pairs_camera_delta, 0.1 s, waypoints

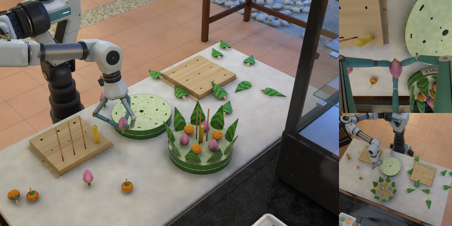R -161 63 1498, 13 85 51, 97 -21 11, 28, tips 0 -20 166, 18 10 167, -18 10 167. Base. Camera 1056, -1 -78 -62

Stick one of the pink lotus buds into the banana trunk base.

position x=+32 y=-59 z=+53 rotation rx=+0.1 ry=-0.3 rz=-0.2 grip=-15 thumb thumb_x=+0 thumb_y=+5 thumb_z=-2 index index_x=-7 index_y=-3 index_z=-3 middle middle_x=+7 middle_y=-4 middle_z=-3
